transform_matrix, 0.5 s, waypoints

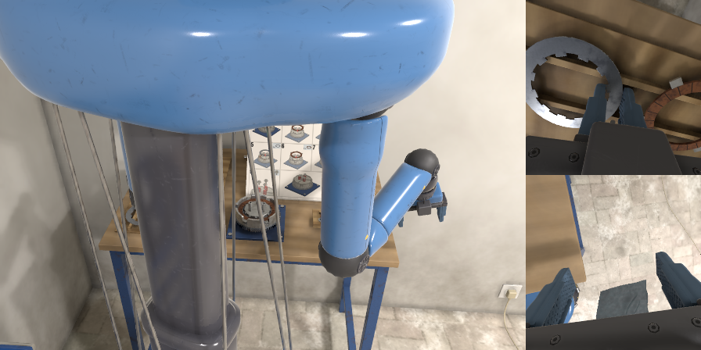R 476 -344 133, 35 -11 -93, 34 -91 23, 94. L 339 458 27, 1 0 -100, 90 44 1, 19. Base. Camera -590 -348 920, 76 33 -56, 41 -91 1
right matrix: 0.875 0.340 0.345 0.476 0.398 -0.911 -0.110 -0.344 0.277 0.234 -0.932 0.133; gripper: 0.094
left matrix: -0.443 0.897 0.007 0.339 0.897 0.443 -0.001 0.458 -0.004 0.005 -1.000 0.027; gripper: 0.019
base: 0.000 0.000 0.000

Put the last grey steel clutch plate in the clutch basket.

right matrix: 0.875 0.340 0.345 0.476 0.398 -0.911 -0.110 -0.344 0.277 0.234 -0.932 0.132
left matrix: -0.322 0.942 0.092 0.359 0.946 0.316 0.073 0.402 0.039 0.111 -0.993 0.063; gripper: 0.000
